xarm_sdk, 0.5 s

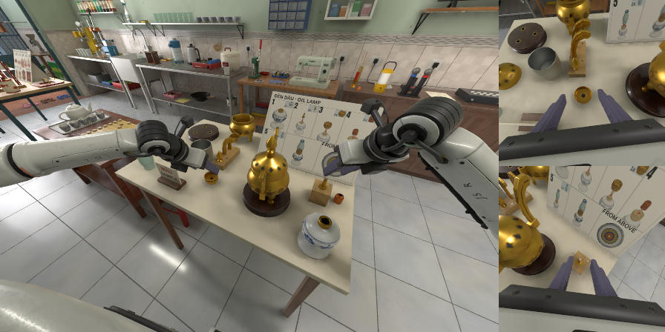R 581 -107 154, 48 19 -85, 37 -93 0, 42. L 537 319 87, 57 -1 -82, -3 -100 0, 78. Base. Camera 151 26 490, 72 23 -65, 30 -95 0
right.set_servo_cartesian([581.2, -107.1, 154.1, -179.9, -31.3, 21.5])
right.set_gripper_position(280)
left.set_servo_cartesian([537.3, 319.3, 87.1, 180.0, -34.8, -1.4])
left.set_gripper_position(520)
base.move(0.0, 0.0, 0.0)

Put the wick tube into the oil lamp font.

right.set_servo_cartesian([583.7, -100.8, 146.1, -180.0, -30.1, 21.2])
left.set_servo_cartesian([538.7, 318.8, 84.2, 179.9, -34.8, -1.5])
